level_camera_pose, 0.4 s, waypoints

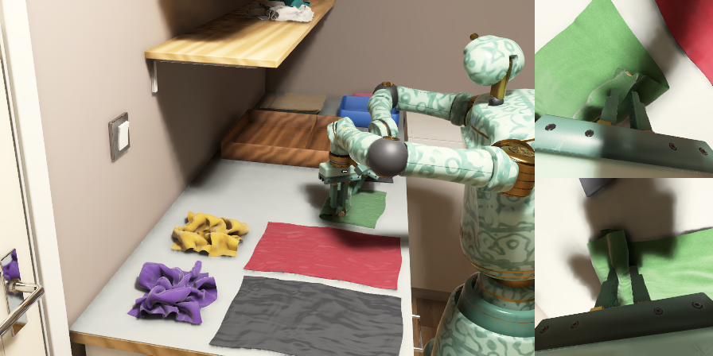R 276 719 1622, -37 92 9, 90 39 -22, 20. L 223 708 1492, 1 100 0, -94 1 -34, 17. Base. Camera 740, 1 39 92, 100 -3 0
R569680655463592509590539478020 L556677623501600500406501466017 B500500500

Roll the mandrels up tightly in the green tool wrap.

R569680656463592509590538478016 L557677623
